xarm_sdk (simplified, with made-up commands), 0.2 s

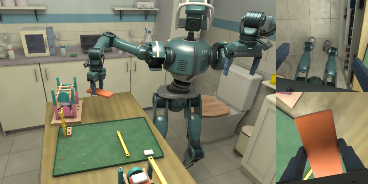R 205 -558 194, 1 0 -100, -85 53 0, 55. L 477 62 406, 0 0 -100, 0 -100 0, 110. Base. Camera 1202 -458 691, -88 11 -45, 11 99 4
right.set_servo_cartesian([204.5, -558.1, 194.0, -179.7, 0.3, -121.7])
right.set_gripper_position(422)
left.set_servo_cartesian([476.6, 61.6, 405.7, 180.0, 0.0, 0.0])
left.set_gripper_position(850)
base.move(0.0, 0.0, 0.0)

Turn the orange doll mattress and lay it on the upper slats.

right.set_servo_cartesian([184.3, -599.1, 215.2, -179.9, 0.3, -132.6])
right.set_gripper_position(400)
left.set_servo_cartesian([476.6, 61.7, 405.7, 180.0, 0.0, 0.0])
base.move(0.1, 0.0, 0.0)
